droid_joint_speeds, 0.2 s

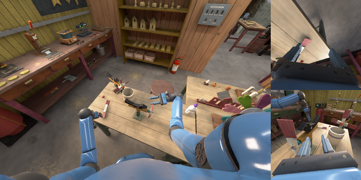R joints 29 19 74 76 -111 73, 520 -227 211, 13 96 -23, 97 -7 25, 39. L joints 9 0 109 0 -92 3, 491 277 111, 29 5 -95, -20 98 -2, 94. Torso joints 833. Base. Camera 107 -14 877, 64 -11 -76, -17 -99 0

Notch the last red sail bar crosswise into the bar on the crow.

[-0.52, 0.52, -0.51, -0.40, 0.13, -0.26, 0.59, 0.00, 0.00, 0.00, 0.00, 0.00, 0.00, 0.00, 0.000, 0.000, 0.000, 0.00]
